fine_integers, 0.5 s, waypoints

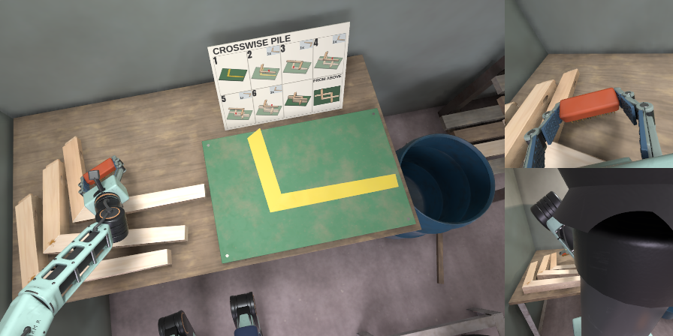R 681 149 101, 74 28 -61, 36 -93 1, 95. Base. Camera 291 -235 1061, 28 -6 -96, -26 -96 -2
68129,14872,10070,-26461,-4984,-13060,9510,0,0,0

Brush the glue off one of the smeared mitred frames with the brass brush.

63199,18184,10178,-23853,-9577,-11791,8558,-1,0,0
